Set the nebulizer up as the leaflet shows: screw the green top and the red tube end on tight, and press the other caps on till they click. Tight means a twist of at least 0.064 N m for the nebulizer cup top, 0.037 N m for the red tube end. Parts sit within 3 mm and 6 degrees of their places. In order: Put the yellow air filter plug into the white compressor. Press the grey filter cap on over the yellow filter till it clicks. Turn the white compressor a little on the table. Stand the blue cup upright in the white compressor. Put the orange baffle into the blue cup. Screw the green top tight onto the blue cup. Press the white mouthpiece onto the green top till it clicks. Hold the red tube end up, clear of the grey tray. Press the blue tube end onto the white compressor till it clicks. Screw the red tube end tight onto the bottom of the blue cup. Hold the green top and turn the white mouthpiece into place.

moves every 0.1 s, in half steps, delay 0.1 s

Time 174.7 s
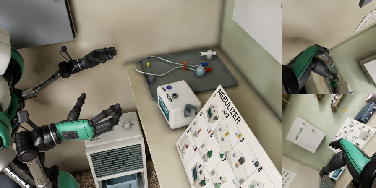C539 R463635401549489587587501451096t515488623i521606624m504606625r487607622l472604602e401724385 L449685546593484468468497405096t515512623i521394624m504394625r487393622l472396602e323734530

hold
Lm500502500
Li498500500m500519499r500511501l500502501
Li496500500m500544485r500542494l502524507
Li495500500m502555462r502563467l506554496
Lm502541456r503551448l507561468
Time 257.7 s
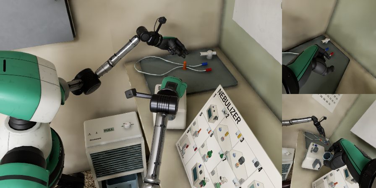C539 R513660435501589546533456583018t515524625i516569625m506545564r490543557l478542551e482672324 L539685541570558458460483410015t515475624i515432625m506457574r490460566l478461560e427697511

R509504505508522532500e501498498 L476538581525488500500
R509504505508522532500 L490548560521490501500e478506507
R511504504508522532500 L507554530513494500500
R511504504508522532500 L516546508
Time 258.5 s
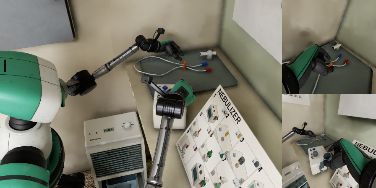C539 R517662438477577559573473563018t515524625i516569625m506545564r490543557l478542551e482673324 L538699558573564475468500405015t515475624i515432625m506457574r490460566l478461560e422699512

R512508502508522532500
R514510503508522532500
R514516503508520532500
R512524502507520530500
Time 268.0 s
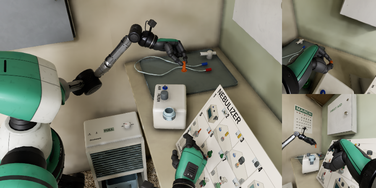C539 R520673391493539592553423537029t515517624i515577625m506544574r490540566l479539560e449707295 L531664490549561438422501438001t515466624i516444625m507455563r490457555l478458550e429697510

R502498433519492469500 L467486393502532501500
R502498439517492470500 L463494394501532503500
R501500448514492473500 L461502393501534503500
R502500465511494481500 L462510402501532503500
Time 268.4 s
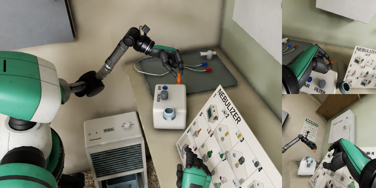C539 R521672377495528596533410528029t515517624i515577625m506544574r490540566l479539560e445715301 L524662467534562430410500457001t515466624i516444625m507455563r490457555l478458550e432698507

L465520412501528503500
R499498497 L472532435502520501500
R497498501 L483540462502512501500
L492536487
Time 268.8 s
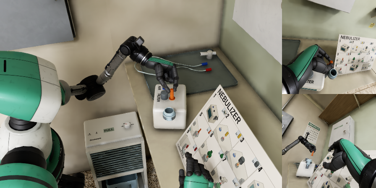C539 R521672374495525597527407525029t515517624i515577625m506544574r490540566l479539560e445717303 L517667451521564426404500473001t515466624i516444625m507455563r490457555l478458550e433702504

L497520497500502500500
hold
hold
hold
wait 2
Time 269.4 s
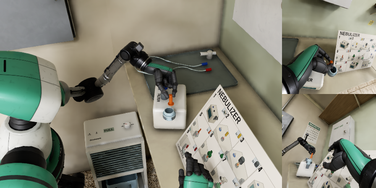C539 R521672374495525597527407526029t515517624i515577625m506544574r490540566l479539560e445717303 L516671450519564426403500475001t515466624i516444625m507455563r490457555l478458550e431704504

hold
L496500486499500502500
L491504471500500506500
L490508467
L493510477501500504500
L496514486
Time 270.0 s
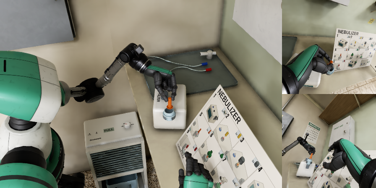C539 R521672374495525597527407526029t515517624i515577625m506544574r490540566l479539560e445717303 L515672446518565426403497475001t515466624i516444625m507455563r490457555l478458550e432704503

L498520495t503486495i502512496
L498526499
L499526502
L499528502
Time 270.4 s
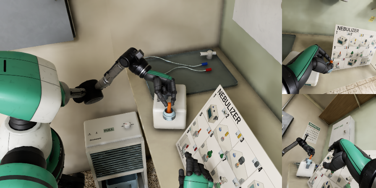C539 R521672374495525597527407526029t515517624i515577625m506544574r490540566l479539560e445717303 L514676444517565426403496475001t516465624i516443625m507455563r490457555l478458550e430706503

L500528500
L500524500t498488496i503514495
Li501509496
L500500500t497506502i499496501m500501512r500503511l501503509
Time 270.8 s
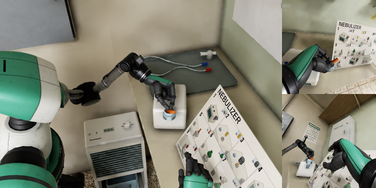C539 R521672374495525597527407526029t515517624i515577625m506544574r490540566l479539560e445717303 L514681444517565426403496475000t518459622i517448624m507455562r490457555l478458550e427709503

Lt498502501i499500500m500501511r500503509l501503508
Lt498499500i500502499m500500505r500501504l501501504
Lt500496499i501505499m500500497r500500497l501499498
Lt500494498i501506498m500500497r500500497
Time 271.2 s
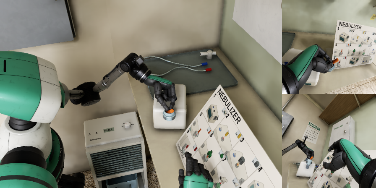C539 R521672374495525597527407526029t515517624i515577625m506544574r490540566l479539560e445717303 L514681444517565426403496475000t516461623i517448624m507456572r490459564l478461558e427709503

Lt499499502i499499502m499500504r500501504l500501503
Li499500502
Lt500498501i500501501
Lt500503500i499495500m500500501
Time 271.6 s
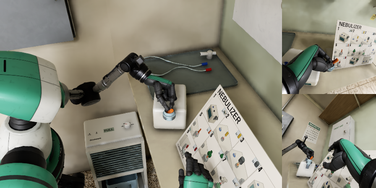C539 R521672374495525597527407526029t515517624i515577625m506544574r490540566l479539560e445717303 L514681444517565426403496475000t515461625i516447626m506457573r490460565l479461558e427709503

Lt500509499i498487500
Lt500514500i498484500
Li499486499
Lt499510500i499489499
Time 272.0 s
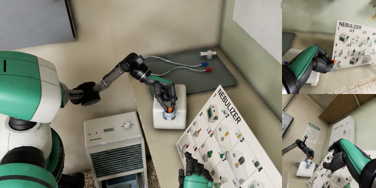C539 R521672374495525597527407526029t515517624i515577625m506544574r490540566l479539560e445717303 L514681444517565426403496475002t515466624i516441626m506456574r490460566l478461559e427709503

Lt500505500i499490500
Lt500501500i499491500
Li499491501
Li499498501
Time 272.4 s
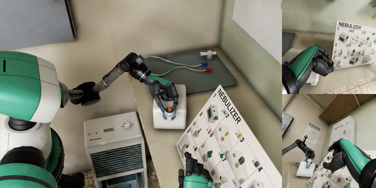C539 R521672374495525597527407526029t515517624i515577625m506544574r490540566l479539560e445717303 L514681444517565426403496475017t515476624i515431625m506456574r490460566l478461559e427709503

Li500503501
Li500505500
hold
hold
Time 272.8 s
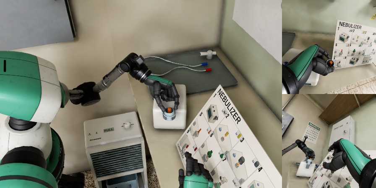C539 R521672374495525597527407526029t515517624i515577625m506544574r490540566l479539560e445717303 L514681444517565426403496475017t515475625i515430626m506457574r490460566l478461559e427709503

L496480511
L495462526t500503500i500497500
L494456542500496500500t500504500i500496500
L496462554498490499500
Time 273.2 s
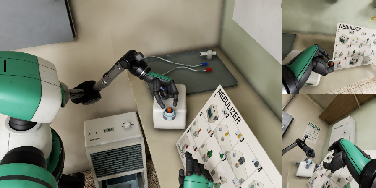C539 R521672374495525597527407526029t515517624i515577625m506544574r490540566l479539560e445717303 L514678447517565426403496475017t515476625i515431625m506457574r490460566l478461559e428707504

L499472576497482497500
L502482598497474497500
L500492610497468497500
L499500614497466497500
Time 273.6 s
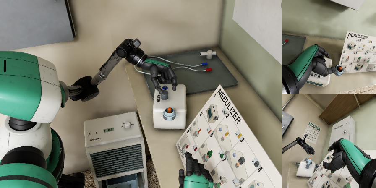C539 R521672374495525597527407526029t515517624i515577625m506544574r490540566l479539560e445717303 L514671462527563427407497463022t515479625i515427625m506457574r490460566l478461559e424704508

L493516612499466497500
L486530607501468498500
L478546600502470501500
L473556596504472501500
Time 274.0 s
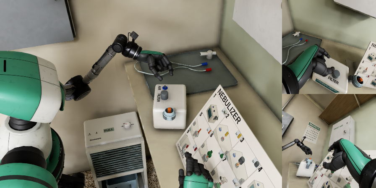C539 R521672374495525597527407526029t515517624i515577625m506544574r490540566l479539560e445717303 L513674485544562435418498442022t515479625i515427625m506457574r490460566l478461559e413706511

L472562592504472501500
L474562588506472502500
L484568571504476501500
L497572546504484501500
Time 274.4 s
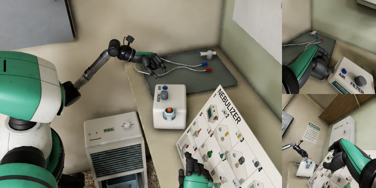C539 R521672374495525597527407526029t515517624i515577625m506544574r490540566l479539560e445717303 L508686505556563447431499427022t515479625i515427625m506457574r490460566l478461559e400713508

L509568518502490501500
L513552498
L510528491
L504510495
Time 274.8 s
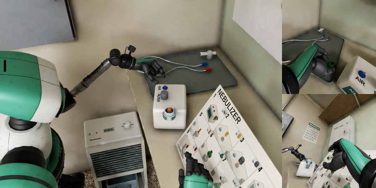C539 R521672374495525597527407526029t515517624i515577625m506544574r490540566l479539560e445717303 L509699511560564452438500422022t515479625i515427625m506457574r490460566l478461559e396718504

hold
L500500500
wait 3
L508514501
L518530502
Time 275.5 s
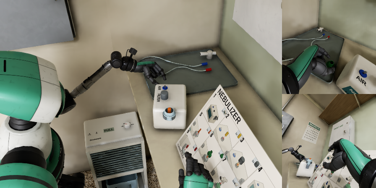C539 R521672374495525597527407526029t515517624i515577625m506544574r490540566l479539560e445717303 L510701511560564452438500422022t515479625i515427625m506457574r490460566l478461559e395719503

L521536501
L518532498
L513528494
L509524493
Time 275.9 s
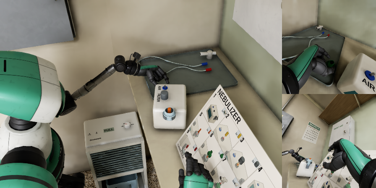C539 R521672374495525597527407526029t515517624i515577625m506544574r490540566l479539560e445717303 L513706511560564452438500422022t515479625i515427625m506457574r490460566l478461559e396720501

L506516496
hold
hold
Lt500496500i500502500
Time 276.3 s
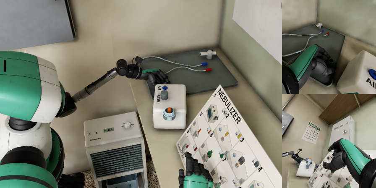C539 R521672374495525597527407526029t515517624i515577625m506544574r490540566l479539560e445717303 L515711510560564452438500422022t515479625i515427625m506457574r490460566l478461559e397721500

Lt500494500i500505500
Lt500494500
Lt500495500i500505500
Lt500495500i500505500
Lt500495500i500505500
